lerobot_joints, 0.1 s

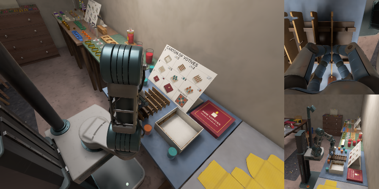R joints 66 -109 5 135 0 41 -87, 326 32 56, 0 0 -100, -64 77 0, 9, tips 0 -13 158, 15 0 158, 0 14 158, -13 0 158. Torso joints 542. Base. Camera 18 -337 694, 48 49 -73, 74 -67 4
{"j1.pos": 66.4, "j2.pos": -108.8, "j3.pos": 4.8, "j4.pos": 134.7, "j5.pos": -0.3, "j6.pos": 40.5, "j7.pos": -86.9, "grip.pos": 5, "thumb_x.pos": 0.0, "thumb_y.pos": -13.2, "thumb_z.pos": 157.7, "index_x.pos": 14.6, "index_y.pos": 0.0, "index_z.pos": 158.1, "middle_x.pos": 0.0, "middle_y.pos": 14.5, "middle_z.pos": 157.8, "ring_x.pos": -13.1, "ring_y.pos": 0.0, "ring_z.pos": 158.1, "t1.pos": 542.0, "forward.pos": 0.0, "left.pos": 0.0, "turn_left.pos": 0.0}

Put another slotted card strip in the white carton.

{"j1.pos": 66.4, "j2.pos": -108.8, "j3.pos": 4.7, "j4.pos": 134.7, "j5.pos": -0.3, "j6.pos": 40.6, "j7.pos": -86.9, "grip.pos": 0, "thumb_x.pos": 0.0, "thumb_y.pos": 1.0, "thumb_z.pos": 150.0, "index_x.pos": -4.7, "index_y.pos": 0.0, "index_z.pos": 145.9, "middle_x.pos": 0.0, "middle_y.pos": -4.7, "middle_z.pos": 146.2, "ring_x.pos": 6.1, "ring_y.pos": 0.0, "ring_z.pos": 145.9, "t1.pos": 542.0, "forward.pos": 0.0, "left.pos": 0.0, "turn_left.pos": 0.0}
